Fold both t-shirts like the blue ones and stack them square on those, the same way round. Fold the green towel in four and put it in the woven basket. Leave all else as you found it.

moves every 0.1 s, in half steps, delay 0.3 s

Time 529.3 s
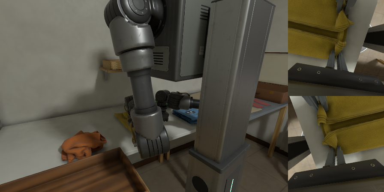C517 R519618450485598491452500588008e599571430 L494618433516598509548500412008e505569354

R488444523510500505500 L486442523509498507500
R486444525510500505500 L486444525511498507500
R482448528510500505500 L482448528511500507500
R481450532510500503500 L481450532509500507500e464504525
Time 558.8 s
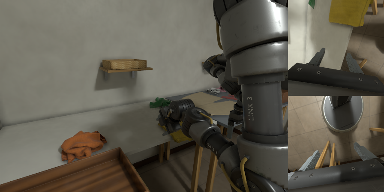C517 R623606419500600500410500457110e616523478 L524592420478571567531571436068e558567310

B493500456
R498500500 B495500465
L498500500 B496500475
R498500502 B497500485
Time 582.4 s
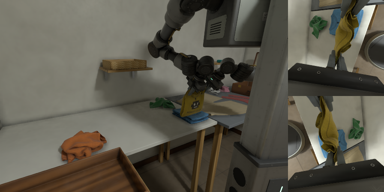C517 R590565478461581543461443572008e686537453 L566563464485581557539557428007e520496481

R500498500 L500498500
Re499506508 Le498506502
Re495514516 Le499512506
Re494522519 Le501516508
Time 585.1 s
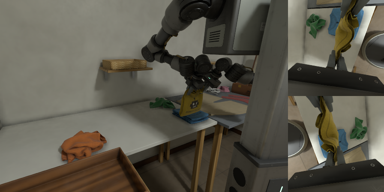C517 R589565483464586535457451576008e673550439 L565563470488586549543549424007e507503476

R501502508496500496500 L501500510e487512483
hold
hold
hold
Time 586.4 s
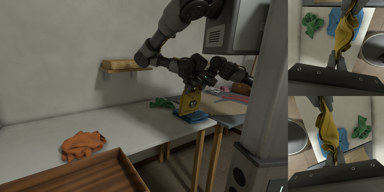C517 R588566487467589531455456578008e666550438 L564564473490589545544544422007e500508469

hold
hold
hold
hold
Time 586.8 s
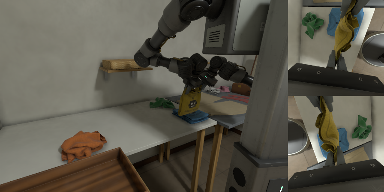C517 R588566487467589531455456578008e666550438 L564564473490589545544544422007e500508469

hold
hold
hold
hold
hold
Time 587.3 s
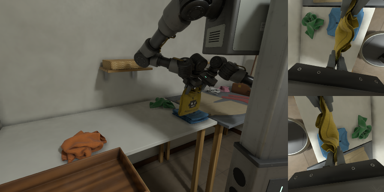C517 R588566487467589531455456578008e666550438 L564564473490589545544544422007e500508469

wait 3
L500500498499502494500e485504489
L500500498501504490500e470506476
L500500498503506484500e455510462
L500500500504508480500
L498500500506508477500e445510446
L500500500504508478500e449518438
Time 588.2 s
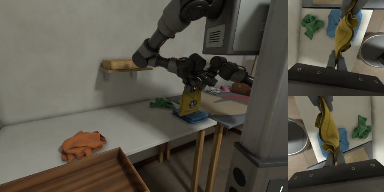C517 R588566487467589531455456578008e666550438 L564564473497589546545542421007e495509465

L500500498504508482500
L500498498503506488500
hold
L502500502
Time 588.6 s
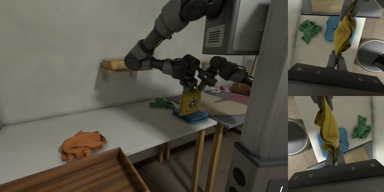C517 R588566487467589531455456578008e666550437 L564564473513587548546538420007e486512454

hold
hold
hold
hold
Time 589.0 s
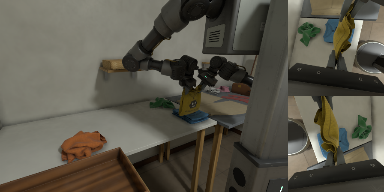C517 R588566487467589531455456578008e666550437 L564564474515586548546537419007e486513453

hold
L500498498
hold
hold
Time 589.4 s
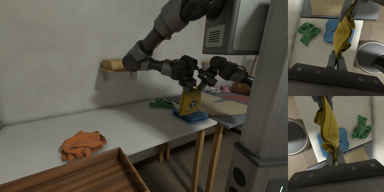C517 R588566487467589531455456578008e666550437 L564564473515586548546537420007e486513453

L500500498500500498500
hold
hold
hold
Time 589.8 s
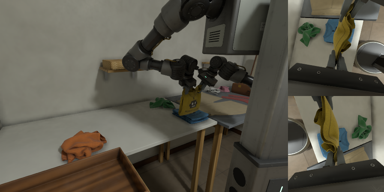C517 R588566487467589531455456578008e666550437 L564564473515586549546537420007e485513453

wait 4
Le495504490
Le489522467
L502500498e487540441
Le487556415
Le492556412
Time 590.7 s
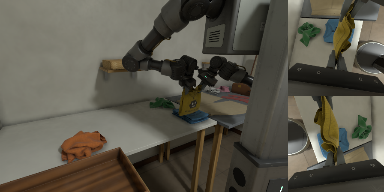C517 R588566487467589531455456578008e666550437 L564564473515586549546537420007e485513452

Le499552414
Le504554411
Le511552415
Le517552412
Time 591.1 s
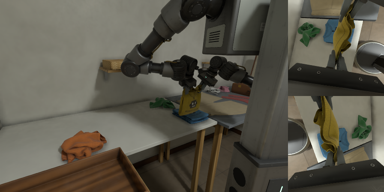C517 R588566487467589531455456578008e666550437 L564564473515586548546537419007e484523438

L500498500e520542426
Le526542428
Le532540427
Le538538427
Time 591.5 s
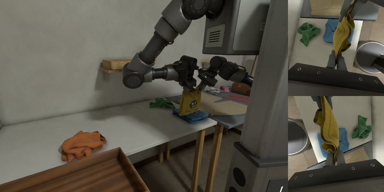C517 R588566487467589531455456578008e666550437 L564564473516586548546537419007e487532422

Le546538426
Le552536427
Le558534429
Le566532430
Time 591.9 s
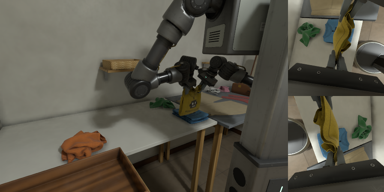C517 R588566487467589531455456578008e666550437 L564564473516586548546537419007e495541407

Le554522447
hold
hold
hold
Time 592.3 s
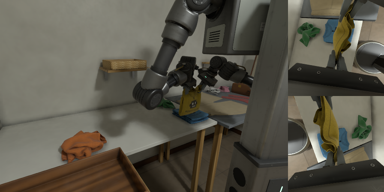C517 R588566487467589531455456578008e666550437 L564564473516586548546537419007e508547394

hold
L500500500
hold
hold
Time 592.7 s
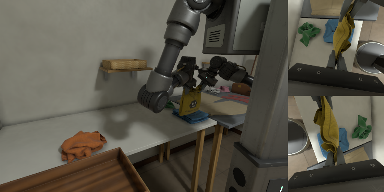C517 R588566487467589531455456578008e666550437 L564564473515586549546537420007e508547394

hold
hold
hold
R506500501 L506500499
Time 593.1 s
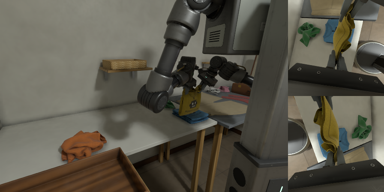C517 R588566487467589531455456578008e666550437 L564564473515586549546537419007e508547394

R512500501 L514500501500498502500
R520502502 L522500504498498504500
R526502504 L525502506498498504500e512508527
R529502506498500500500 L529502506498500504500e518508527
R529502506 L528502504498498504500e517508529
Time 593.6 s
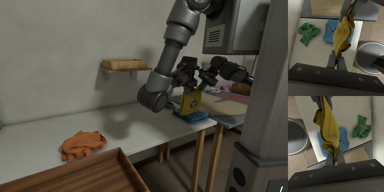C517 R590566487467589531455456578008e667550436 L566564474514586549546538420007e508547397

R526502504498500498500 L528502504498498504500
R526504504 L528502504498498504500
R527502506 L528502504
R529502506 L529502506498498504500
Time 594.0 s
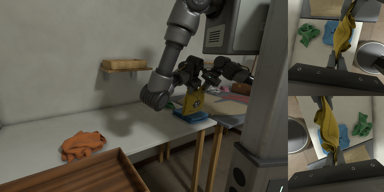C517 R596567488467589530455457579008e669551433 L572565475510587548546539420007e511548403

R529502506 L528502504498498504500
R526504504498500498500 L526502504498498504500
R526502504 L518502502498500502500
R525502506 L508502501
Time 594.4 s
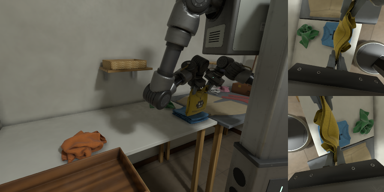C517 R602567490467590529455458579008e671552429 L577565476507588548546540421007e515549410

R516502503 L502500500
hold
hold
hold
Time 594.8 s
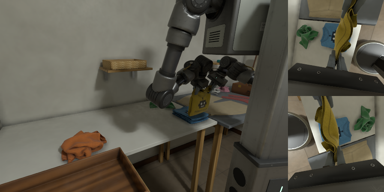C517 R606568490467590529455458579008e671553427 L580565476505588547546540420007e517549413

hold
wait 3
Le491496513
L502500500e471486539
Le457474558
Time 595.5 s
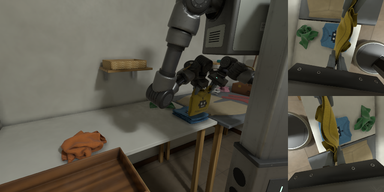C517 R606568490467590529455458579008e671553427 L580565476506588547546540420007e517549413

Le455468564
Le461466564
Le467466565
Le473464565
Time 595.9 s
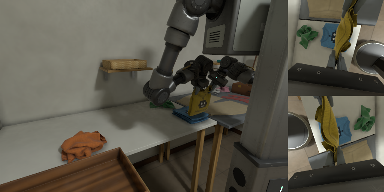C517 R606568490467590529455458579008e671552427 L580565476505588548546540421007e510545423

Le478462566
Le486462565
Le490460565
Le495458565
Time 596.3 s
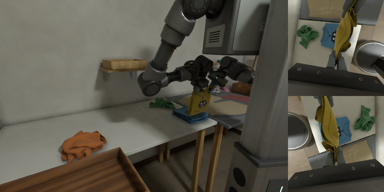C517 R606568490467590529455458579008e671553427 L580565476505588548546540421007e504537436

R504500502 L504500500e504470550
R508500501 L512500501e514490527
R514500503498500500500 L520502502498500502500e525504512
R518502502498500498500 L528502504e531508511
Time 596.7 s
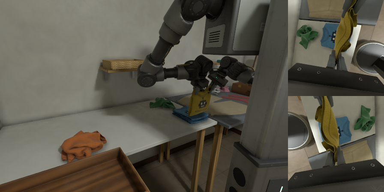C517 R606568490467590529455458579008e671553427 L580565476506588548546540421007e502529449

R516502503 L526502502500500502500e529508510
R512502503 L520500502e521506506
R506500503 L512500503e512502503
R502500500 Le506502501
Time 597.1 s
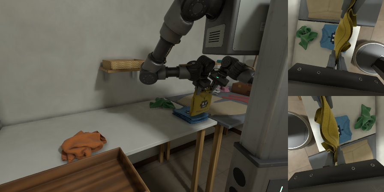C517 R609568491468590528455459579008e672553426 L584566477505588547545540420007e508530452

hold
hold
hold
hold
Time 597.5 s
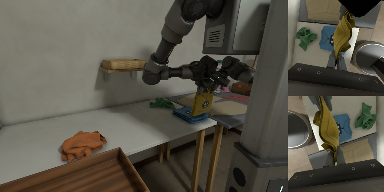C517 R610568491468591528455459579008e672553425 L586566478504588547545541421007e509530452

hold
hold
R502500500
R502500498 L502500498 B501500502
